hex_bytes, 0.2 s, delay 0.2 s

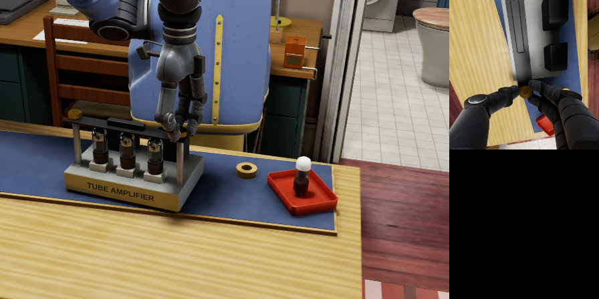R -61 536 1040, 1 100 0, 44 -1 90, 14, tips 0 -19 176, 15 17 177, -15 18 178. Camera 725, 2 49 87, 100 -5 0

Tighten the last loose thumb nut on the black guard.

80B8027FB806810CB0FFF800800800800800800800800800
